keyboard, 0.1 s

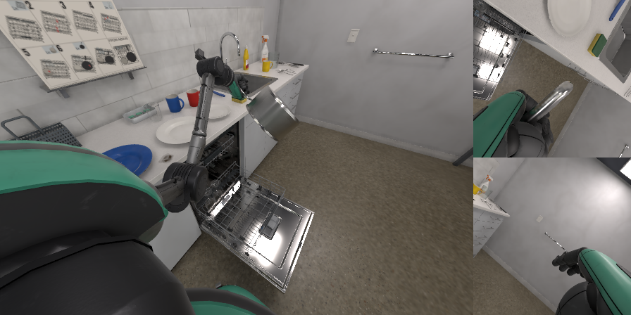R 584 243 300, 24 81 54, 29 -59 75, 96, tips 15 -12 123, 22 106 124, 3 106 126, -13 106 122, -28 104 102. L 42 202 677, 77 -4 64, 19 -94 -29, 0, tips 16 -64 102, 21 -42 63, 6 -40 64, -10 -38 59, -21 -37 54. Base. Head 35 40. Camera 1385, -2 68 74, 100 3 0

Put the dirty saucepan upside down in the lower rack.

L> a3 f21 s7 q2
